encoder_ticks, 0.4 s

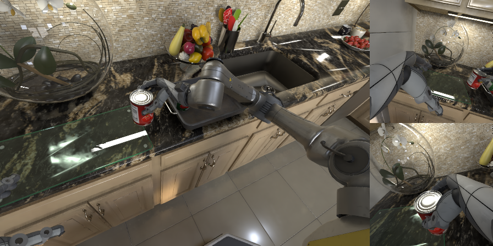R joints 24 57 0 121 -150 78 -78, 661 -341 178, 68 42 -60, 57 -82 8, 68, tips 12 9 134, 25 92 135, 7 93 135, -11 90 131. L joints 57 46 -28 91 -94 54 -142, 672 37 258, -8 -75 -65, -95 26 -18, 104, tips 9 10 133, 25 -112 135, 6 -113 135, -11 -113 131. Torso joints 726. Camera 431 53 619, 12 -63 -77, -94 -31 11
2326,2700,2047,3425,339,2931,1163,68,12,9,134,25,92,135,7,93,135,-11,90,131,2695,2567,1724,3080,976,2660,431,104,9,10,133,25,-112,135,6,-113,135,-11,-113,131,726

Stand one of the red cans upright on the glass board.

2454,2633,1938,3241,378,2794,1042,53,14,49,126,24,68,132,7,82,133,-10,85,131,2695,2568,1725,3081,977,2661,432,104,9,10,133,25,-112,135,6,-113,135,-11,-113,131,725
